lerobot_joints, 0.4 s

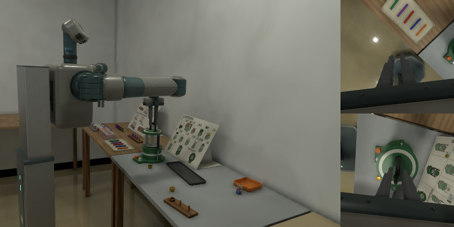R joints 91 8 -91 89 -89 89 -5, 588 66 1001, 0 0 -100, 100 -6 0, 23. L joints 109 84 -95 132 101 -99 -89, 392 436 1076, 0 0 -100, 67 -74 0, 16. Torso joints 743. Base. Camera -354 -1345 1348, 60 78 -16, 80 -60 4
{"right_j1.pos": 90.8, "right_j2.pos": 7.8, "right_j3.pos": -90.6, "right_j4.pos": 88.9, "right_j5.pos": -89.4, "right_j6.pos": 89.2, "right_j7.pos": -5.3, "right_grip.pos": 18, "left_j1.pos": 109.0, "left_j2.pos": 83.8, "left_j3.pos": -95.4, "left_j4.pos": 131.8, "left_j5.pos": 100.5, "left_j6.pos": -98.8, "left_j7.pos": -89.3, "left_grip.pos": 13, "t1.pos": 742.9, "forward.pos": 0.0, "left.pos": 0.0, "turn_left.pos": 0.0}

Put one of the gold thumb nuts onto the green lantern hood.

{"right_j1.pos": 92.2, "right_j2.pos": 7.9, "right_j3.pos": -89.6, "right_j4.pos": 89.1, "right_j5.pos": -87.9, "right_j6.pos": 90.5, "right_j7.pos": -5.2, "right_grip.pos": 18, "left_j1.pos": 109.0, "left_j2.pos": 83.8, "left_j3.pos": -95.4, "left_j4.pos": 131.8, "left_j5.pos": 100.5, "left_j6.pos": -98.8, "left_j7.pos": -89.3, "left_grip.pos": 13, "t1.pos": 743.0, "forward.pos": 0.0, "left.pos": 0.0, "turn_left.pos": 0.0}
